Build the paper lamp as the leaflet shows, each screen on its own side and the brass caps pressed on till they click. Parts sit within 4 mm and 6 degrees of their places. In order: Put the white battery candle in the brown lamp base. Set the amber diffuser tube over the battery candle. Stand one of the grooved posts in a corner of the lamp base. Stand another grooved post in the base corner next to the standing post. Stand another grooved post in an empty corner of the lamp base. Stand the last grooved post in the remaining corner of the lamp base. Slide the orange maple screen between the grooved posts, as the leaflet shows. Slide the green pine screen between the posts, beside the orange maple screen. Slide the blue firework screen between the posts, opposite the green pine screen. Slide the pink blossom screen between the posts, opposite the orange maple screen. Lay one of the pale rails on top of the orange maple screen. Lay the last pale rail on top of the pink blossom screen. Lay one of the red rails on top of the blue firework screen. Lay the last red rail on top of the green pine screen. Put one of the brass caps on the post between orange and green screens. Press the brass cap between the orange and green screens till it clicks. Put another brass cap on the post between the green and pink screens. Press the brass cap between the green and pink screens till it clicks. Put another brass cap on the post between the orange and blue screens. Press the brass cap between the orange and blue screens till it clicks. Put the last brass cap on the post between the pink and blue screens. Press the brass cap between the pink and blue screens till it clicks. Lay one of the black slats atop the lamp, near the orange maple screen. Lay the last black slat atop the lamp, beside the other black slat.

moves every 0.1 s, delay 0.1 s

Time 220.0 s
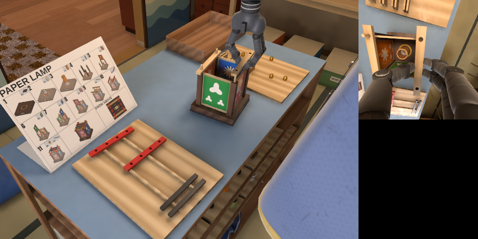C543 R558641478504600498587496451013t500483676i515519677m485518677e652508487

R499506498
R500507498501500500500
R500508498
R500509498
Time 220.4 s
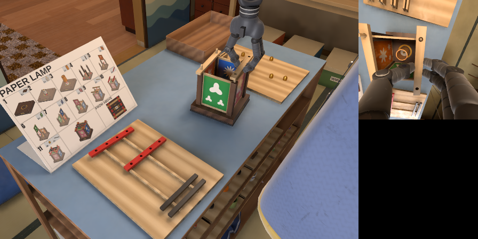C543 R557644478504600498587496451013t500483676i515519677m485518677e650510487

R500509499
R500510498
R500509498
R500505498t500527487i500476489
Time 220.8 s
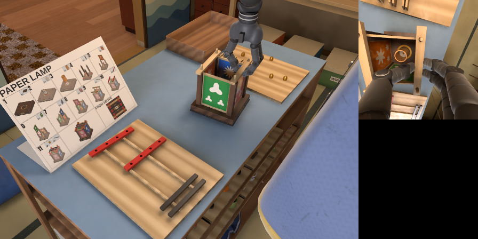C543 R557649478504600498587496451013t500483676i515519677m485518677e649513488

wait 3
Rt500514494i500488495m500487495
Rt500501500i500499500m500499500
Rt500499500i500501500m500501500
Rt500498500i500503500m500503500
